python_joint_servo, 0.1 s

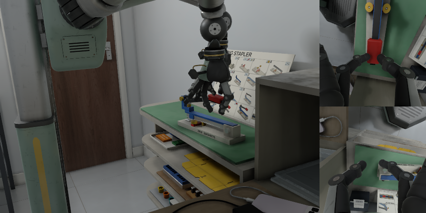R joints 119 51 -128 127 -68 5 46, 423 -265 944, 0 0 -100, -42 91 0, 25, tips 0 -22 145, 23 103 129, 0 21 147, -23 102 129. L joints 106 -10 -112 74 -72 24 11, 501 -105 961, -6 2 -100, 96 28 -5, 13, tips 0 18 144, 23 -98 133, 0 -13 147, -23 -101 131. Torso joints 750. Base. Camera 30 -1125 1203, 24 94 -25, 96 -26 -6
right.servo_j([2.069, 0.895, -2.237, 2.216, -1.181, 0.079, 0.798])
right.gripper.move(0.025)
right.move_thumb(0.000, -0.022, 0.145)
right.move_index(0.023, 0.103, 0.129)
right.move_middle(0.000, 0.021, 0.147)
right.move_ring(-0.023, 0.102, 0.129)
left.servo_j([1.841, -0.180, -1.948, 1.291, -1.260, 0.427, 0.187])
left.gripper.move(0.013)
left.move_thumb(0.000, 0.018, 0.144)
left.move_index(0.023, -0.098, 0.133)
left.move_middle(0.000, -0.013, 0.147)
left.move_ring(-0.023, -0.101, 0.131)
torso.move(0.750)
base.move(0.000, 0.000, 0.000)

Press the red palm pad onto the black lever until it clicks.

right.move_index(0.023, 0.102, 0.129)
right.move_middle(0.000, 0.020, 0.147)
left.servo_j([1.840, -0.184, -1.949, 1.287, -1.259, 0.426, 0.187])
left.gripper.move(0.005)
left.move_thumb(0.000, 0.014, 0.144)
left.move_index(0.023, -0.103, 0.128)
left.move_middle(0.000, -0.008, 0.147)
left.move_ring(-0.023, -0.103, 0.129)
